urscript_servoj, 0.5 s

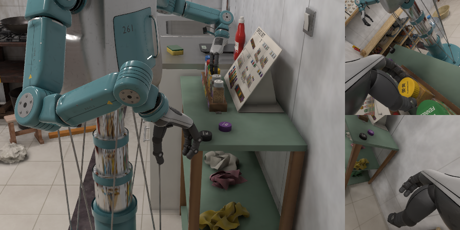R joints 17 34 4 103 65 -95 -47, 422 -309 213, 0 0 -100, 50 86 0, 54, tips 15 12 124, 21 81 126, 4 81 125. L joints -46 54 41 78 104 -89 -115, 145 561 126, 2 -1 -100, -25 97 -1, 51, tips 15 -13 124, 21 -79 125, 4 -79 125. Torso joints 479. Base. Camera 806 -1019 680, -44 80 -41, 87 49 1
servoj([0.3040, 0.5852, 0.0693, 1.7914, 1.1420, -1.6528, -0.8144]) # right
rq_move(111) # right
set_thumb([0.015, 0.012, 0.124]) # right
set_index([0.021, 0.081, 0.126]) # right
set_middle([0.004, 0.081, 0.125]) # right
servoj([-0.7943, 0.9423, 0.7227, 1.3641, 1.8158, -1.5540, -2.0141]) # left
rq_move(120) # left
set_thumb([0.015, -0.013, 0.124]) # left
set_index([0.021, -0.079, 0.125]) # left
set_middle([0.004, -0.079, 0.125]) # left
set_torso([0.479])
set_base([0.000, 0.000, 0.0000])

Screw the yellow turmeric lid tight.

servoj([0.3035, 0.5848, 0.0682, 1.7902, 1.1404, -1.6516, -0.8158]) # right
rq_move(112) # right
set_thumb([0.015, 0.013, 0.124]) # right
servoj([-0.8776, 0.5163, 0.9677, 1.7452, 1.5422, -1.0837, -1.0691]) # left
rq_move(121) # left
set_thumb([0.015, -0.014, 0.124]) # left
set_base([0.000, 0.000, -0.0001])
